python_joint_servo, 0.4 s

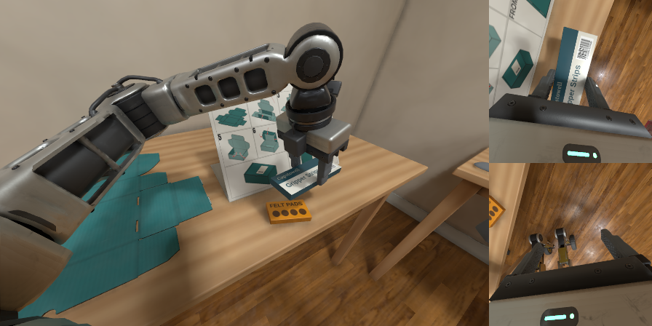R joints 132 66 -96 124 -61 104 -119, 314 -250 960, 8 0 -100, 0 -100 0, 110. L joints 98 20 -74 103 89 -95 46, 425 -1 915, 24 -18 -96, -60 -80 0, 57. Torso joints 231. Base. Head 20 35. Camera 123 30 1122, 77 28 -57, 34 -94 0
right.servo_j([2.299, 1.147, -1.671, 2.172, -1.071, 1.818, -2.069])
right.gripper.move(0.110)
left.servo_j([1.705, 0.358, -1.291, 1.794, 1.551, -1.651, 0.805])
left.gripper.move(0.057)
torso.move(0.231)
base.move(0.000, 0.000, 0.000)
head.move(0.351, 0.608)

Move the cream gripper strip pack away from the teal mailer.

left.servo_j([1.627, 0.092, -1.373, 1.367, 1.425, -1.516, 0.558])
left.gripper.move(0.054)
